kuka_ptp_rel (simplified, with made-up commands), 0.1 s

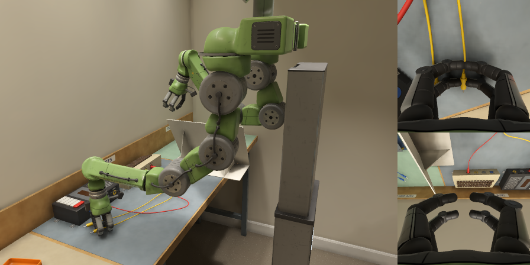R joints 4 -24 96 71 74 -163 -21, 502 -229 355, 42 -3 -91, 1 100 -3, 20, tips 18 -18 131, 18 18 131, -18 18 131, -18 -17 131. L joints 8 4 35 56 141 116 102, 533 258 -4, 0 0 -100, -85 52 0, 0, tips 18 6 129, 18 -5 129, -18 -10 129, -18 10 129. Torso joints 796. Base. Camera -179 914 660, 41 -86 -31, -91 -42 -2

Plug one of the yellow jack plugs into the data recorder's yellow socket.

; hold
